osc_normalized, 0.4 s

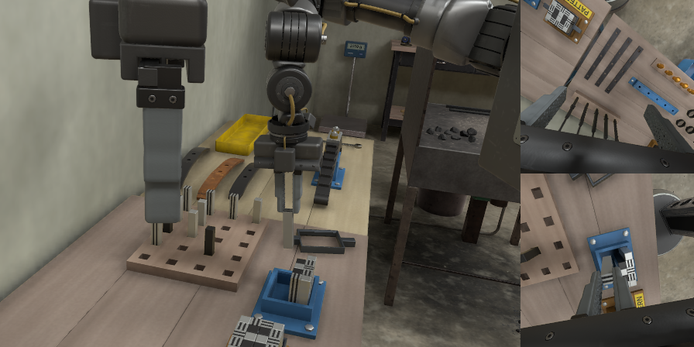R 406 -273 172, -9 4 -99, -92 38 10, 16. L 614 156 406, 0 0 -100, 0 100 0, 110. Base. Camera 608 494 537, -17 -91 -36, -98 16 8

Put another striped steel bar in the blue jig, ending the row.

[-0.104, 0.062, -0.117, 0.000, 0.000, 0.000, 0.78, 0.000, 0.000, 0.000, 0.000, 0.000, 0.000, -1.00, 0.000, 0.000, 0.000]
